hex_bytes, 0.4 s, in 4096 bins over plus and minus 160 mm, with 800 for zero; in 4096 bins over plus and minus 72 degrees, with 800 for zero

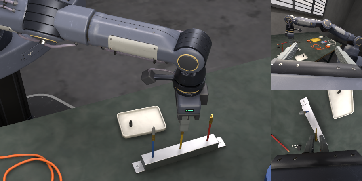R 111 816 686, 0 100 0, -1 0 100, 15. L 72 586 1116, -45 7 -89, -89 -14 44, 110. Camera 944, 0 72 70, 100 0 0

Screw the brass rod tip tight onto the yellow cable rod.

80C7FF80580380A58DDCB8018018097FF800800000
